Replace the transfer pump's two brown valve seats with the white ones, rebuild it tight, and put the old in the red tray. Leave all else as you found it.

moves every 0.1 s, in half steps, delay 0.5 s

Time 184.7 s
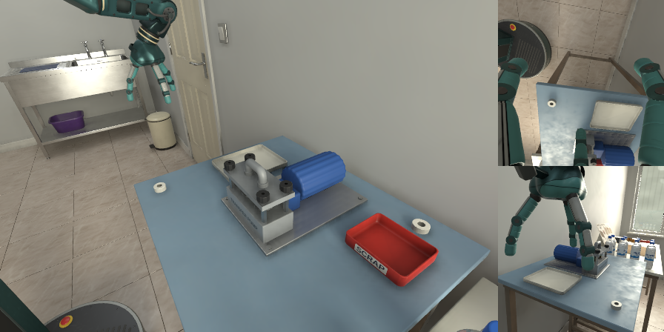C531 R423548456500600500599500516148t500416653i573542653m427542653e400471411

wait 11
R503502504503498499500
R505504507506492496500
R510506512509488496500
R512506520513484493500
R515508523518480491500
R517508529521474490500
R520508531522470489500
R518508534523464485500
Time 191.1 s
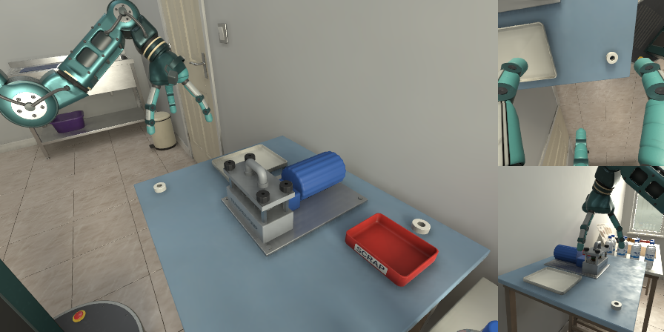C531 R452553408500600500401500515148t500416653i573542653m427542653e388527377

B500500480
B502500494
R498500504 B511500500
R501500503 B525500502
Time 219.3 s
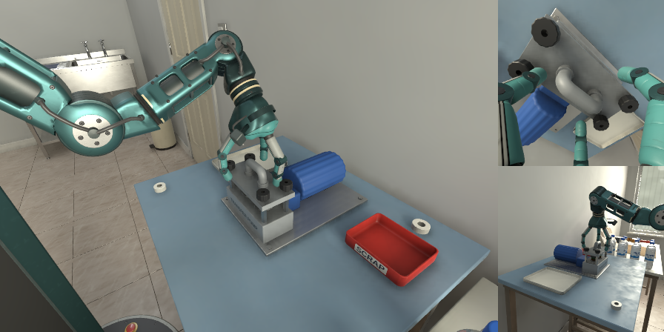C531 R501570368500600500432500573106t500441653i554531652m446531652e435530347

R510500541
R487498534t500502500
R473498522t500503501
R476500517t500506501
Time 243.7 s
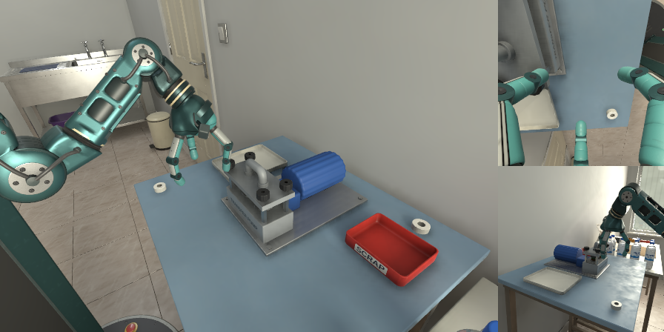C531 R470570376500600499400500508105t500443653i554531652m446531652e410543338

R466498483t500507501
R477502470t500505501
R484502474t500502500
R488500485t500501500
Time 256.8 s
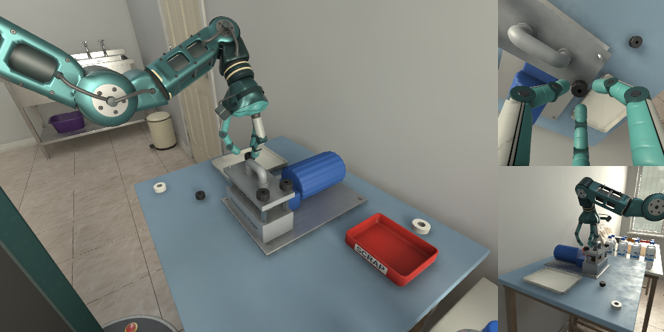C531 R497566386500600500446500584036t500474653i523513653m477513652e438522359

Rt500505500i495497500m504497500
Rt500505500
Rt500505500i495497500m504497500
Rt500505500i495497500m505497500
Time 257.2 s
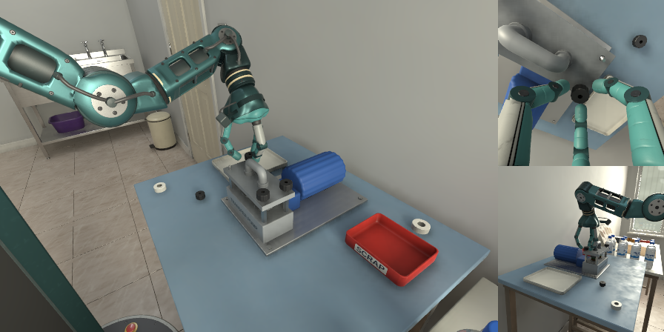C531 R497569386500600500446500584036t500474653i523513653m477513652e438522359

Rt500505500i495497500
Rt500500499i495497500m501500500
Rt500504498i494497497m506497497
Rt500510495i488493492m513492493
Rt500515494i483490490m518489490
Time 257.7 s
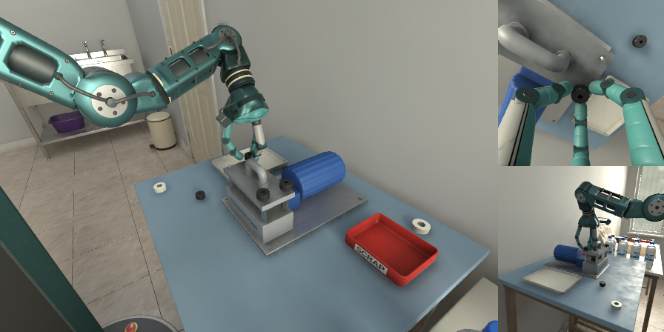C531 R497569386500600500446500584026t500479653i518511653m481511653e438522359

R500500500500494500500t500512495i487492492m514492492
R500500500500458500500i488493493m514492493
R500500500500418500500i487493493
R498500499500402500500i486492492m515491492
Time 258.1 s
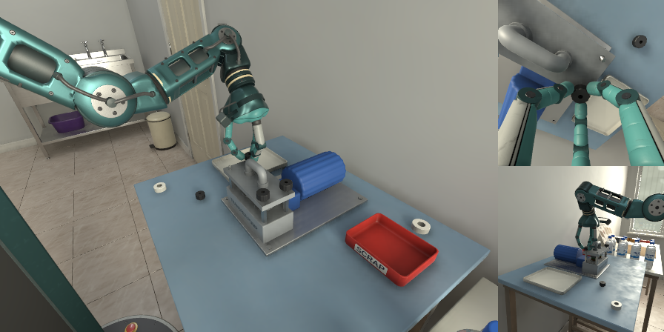C531 R497569386500600500446500584022t500480653i516509654m482510653e438522359

R498500499501400498500t500513494i484491491m517490491
R498500499501398498500t500515493i482490490m518489490
R500500500500406500500i482489489m519489489
R500496500500442500500
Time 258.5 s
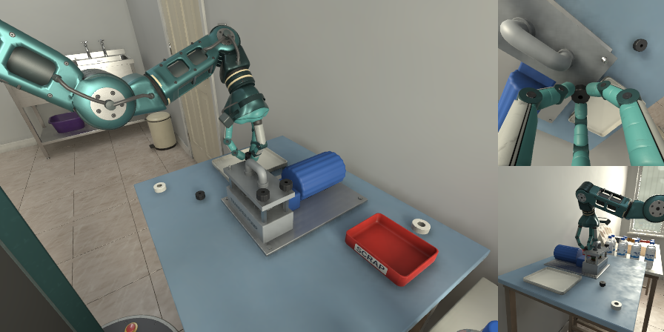C531 R497569386500600500435500576020t500482652i515509652m483510652e436524358

R498492499
R497490501500498500500
R500490500
hold
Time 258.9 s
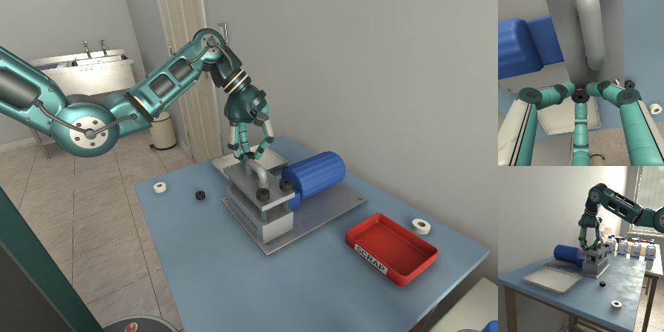C531 R497569386500600500401500511020t500482652i515509652m483510652e430532350

hold
hold
R495484502
R488476505
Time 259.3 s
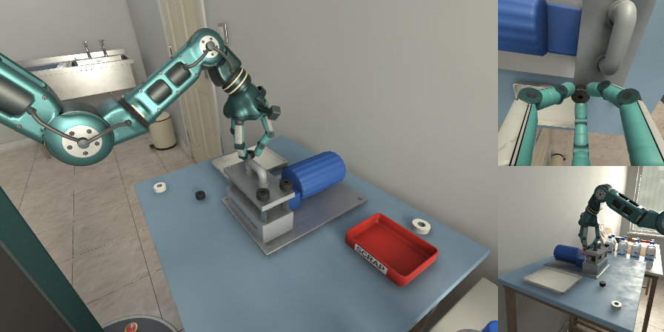C531 R497568386500600500401500485020t500482652i515509652m483510652e429533347

R469496518
R448526527500502500500
R436546533
R433558535500502500500t500516492m518488489
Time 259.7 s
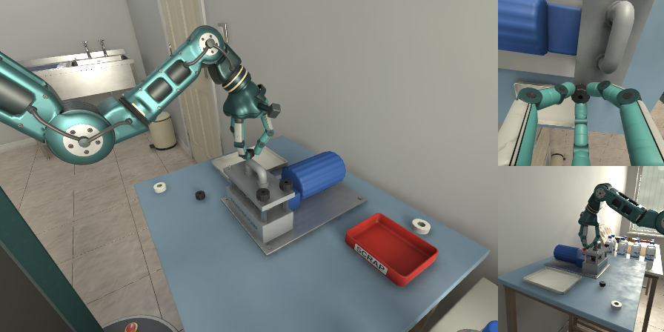C531 R497567386500600500401500485020t500482652i515509652m483510652e430533348

R433562535m518488489
R434564533500502500500m518488489
R436564533m518488489
R441564533m518488489
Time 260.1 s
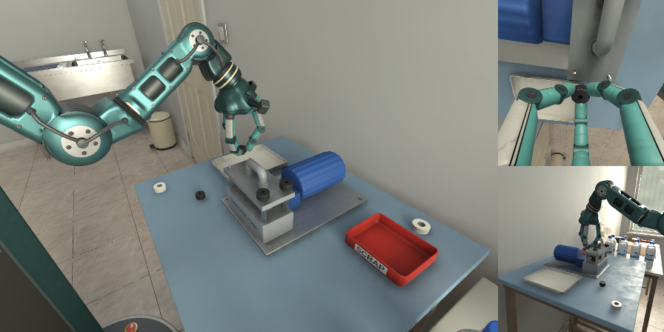C531 R490567389500600500401500486020t500482652i515509652m483510652e426535348

R451564526502502501500m518488489
R464560518m518488489
R482546509m518488489
R495534502500500500500m518488489
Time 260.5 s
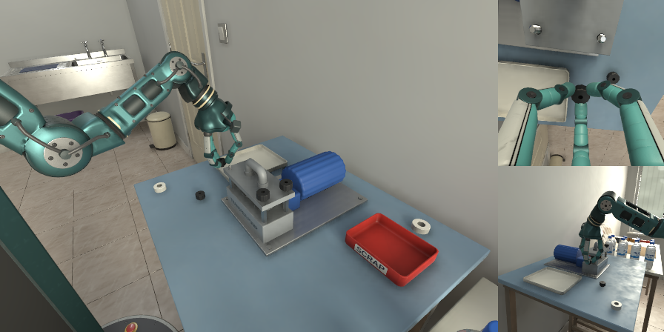C531 R476580397500600500401500487019t500482652i515509652m483510652e416539347

R500518500m518488489
Rm518488489
Rm518488489
Rm518488489
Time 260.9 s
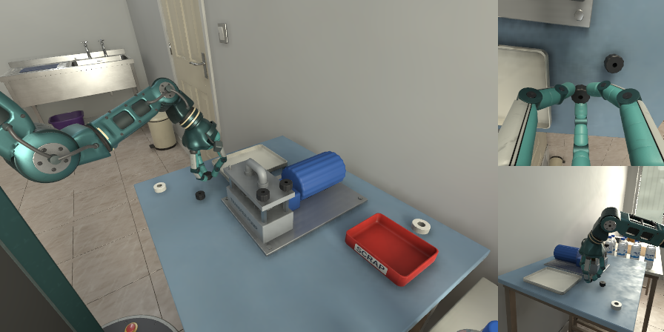C531 R465594403500600500401500488019t500482652i515509652m483510652e410541347

Rt500512495i487492493m514490493
Rt500504498i495497498m505497498
Rt500499500i501500500m499500500
Rt500499500
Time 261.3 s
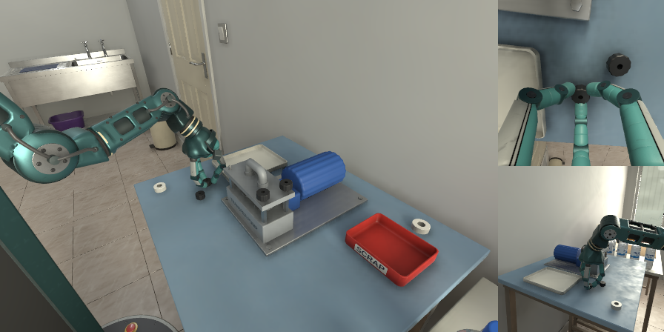C531 R464598403500600500401500488019t500482652i515509652m483510652e409541347

Rt500498500i501501500m499501500
Rt500498500i502501500m498501500
Rt500495500i506503500m495503500
Rt500495500i506504500
hold
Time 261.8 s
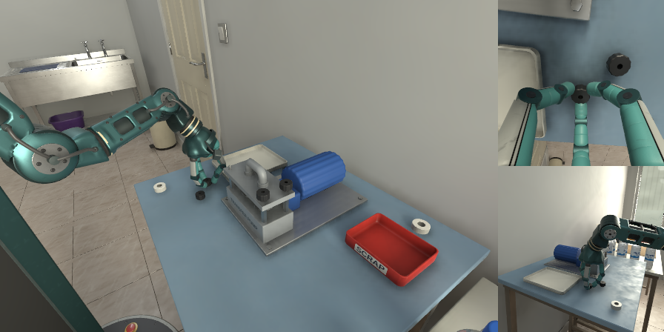C531 R464598403500600500401500488022t500481652i516509653m482510653e409541347

Rt500498500
R500498500
R500482500
R500462500
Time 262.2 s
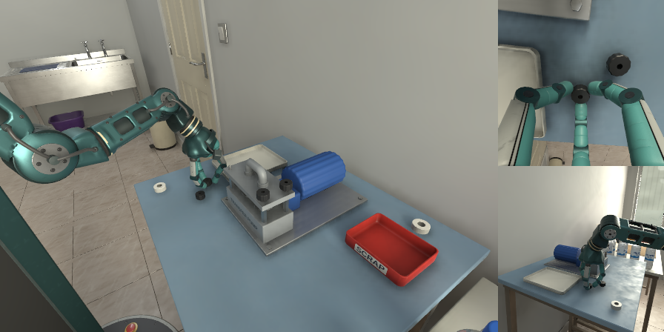C531 R464598403500600500401500488028t500478653i518510653m480512653e409541347

R504440497500502500500
R511424492500508500500
R527418482499516502500
R542420474499524502500
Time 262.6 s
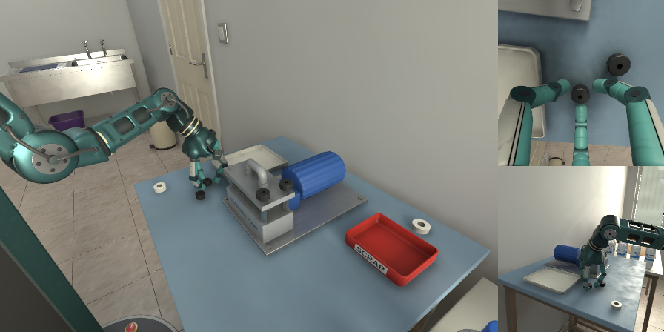C531 R464598403500600500401500488037t500474653i523513653m477514653e409541347

R554434469498530499500
R558452467498532499500
R558464465500534500500
R558470462500534500500
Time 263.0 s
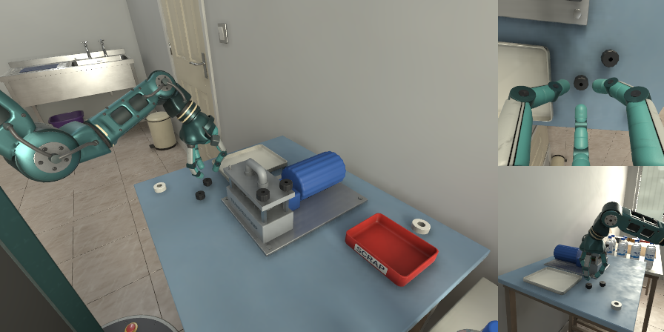C531 R465586402500600501400500491037t500474653i523513653m477514653e410541347

R557472459500534500500
R556472457500534500500
R554474456498534499500
R552474455498534499500
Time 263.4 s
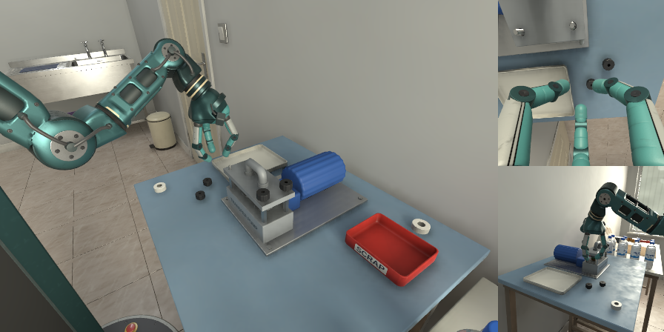C531 R476571396500600500401500512037t500474653i523513653m477514653e418537351

R549474453500534500500
R546472449500532500500
R545472447500532500500
R543474446498534499500
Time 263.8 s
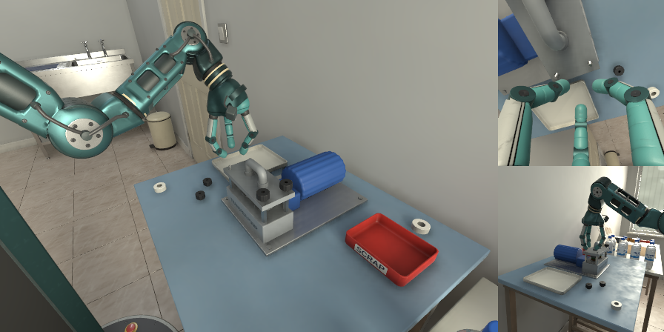C531 R488565387500600501407500537037t500474653i523513653m477514653e427533352

R540476444498534499500
R540482444500534500500
R540500444500534500500
R536518447500532500500
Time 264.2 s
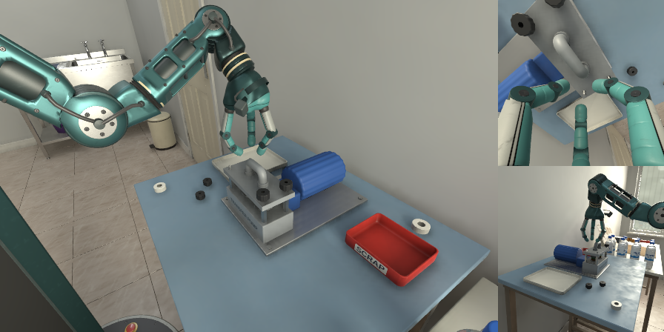C531 R499559377500600500420500560037t500474653i523513653m477514653e436528352

R527546460500524500500
R517564475500514500500
R508560488498506499500
R501542498
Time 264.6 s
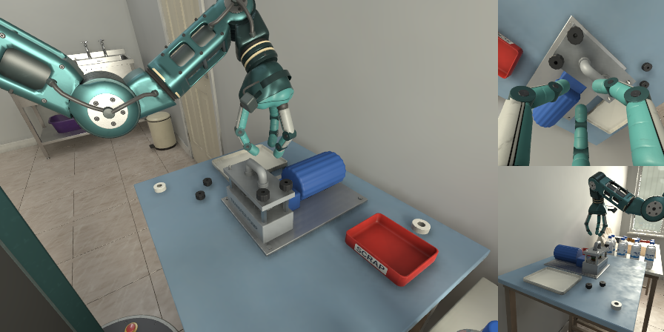C531 R509554364500600500438500579037t500474653i523513653m477514653e444522349

R499522502
hold
hold
Rt500503500i497498500m503498500
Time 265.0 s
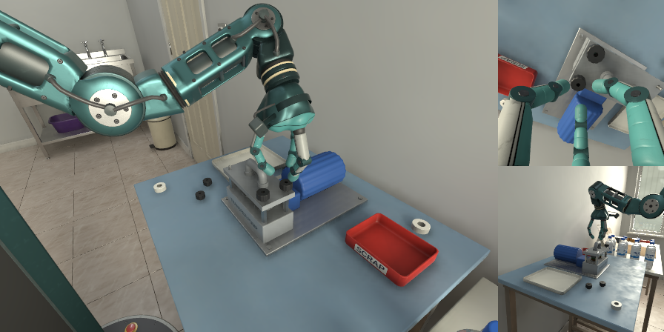C531 R515563355500600500454500589037t500474653i523513653m477514653e448521345

Rt500505500i495497500m505497500
Rt500505500
Rt500505500i495497500m505497500
Rt500505500i495497500m505497500
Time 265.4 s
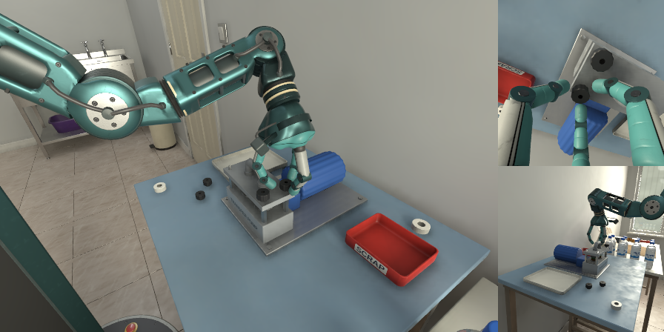C531 R515569355500600500454500589037t500474653i523513653m477514653e447521345

Rt500505500i495497500m505497500
Rt500501499i499499499m502499499
Rt500506496i492495495m509495495
Rt500512494i485491491m516491491
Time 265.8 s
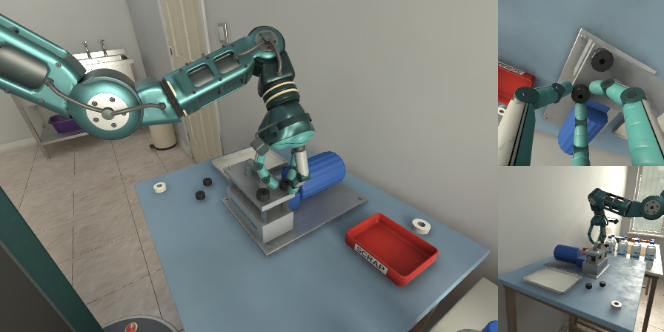C531 R515569355500600500454501589027t500478653i519511653m481511653e447521345

Rt500516492i480489488m521488487
R500500500500494500500i481489489m520489488
R500500500500458500500t500515493m519489489
R498500499502420501500
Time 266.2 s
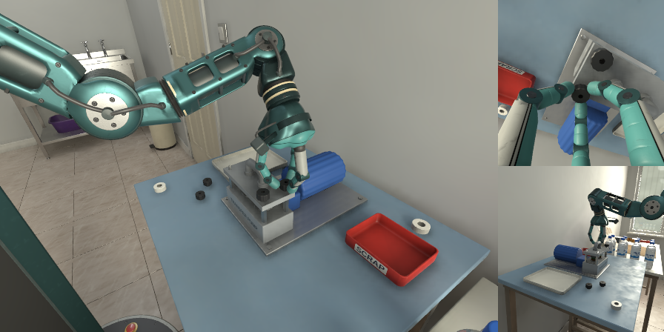C531 R515569355500600500454500589023t500480653i517510653m482510654e447521345

R498500499500402500500
R498498499500400500500
R498500499500398500500
R498500499500406500500
